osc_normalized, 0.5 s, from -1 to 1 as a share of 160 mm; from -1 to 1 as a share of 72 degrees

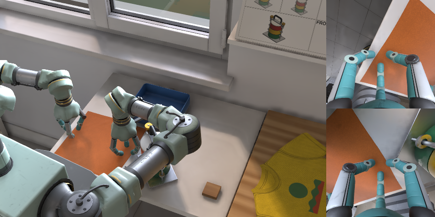R 468 -21 19, 0 0 -100, -82 -57 0, 30, tips 0 -23 147, 20 12 147, -20 11 147. L 450 212 19, 0 0 -100, 90 -43 0, 30, tips 0 23 146, 20 -12 147, -20 -12 147. Base. Camera -309 -677 1205, 60 38 -70, 50 -86 -4

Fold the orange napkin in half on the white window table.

[-0.002, -0.003, -0.021, 0.002, -0.001, 0.003, 0.67, 0.000, 0.033, -0.001, -0.033, -0.023, -0.003, 0.028, -0.017, -0.006, 0.000, -0.004, -0.023, -0.002, -0.002, 0.000, 0.65, 0.000, -0.029, -0.001, -0.024, 0.020, -0.002, 0.025, 0.014, -0.004, 0.000, 0.000, 0.000]
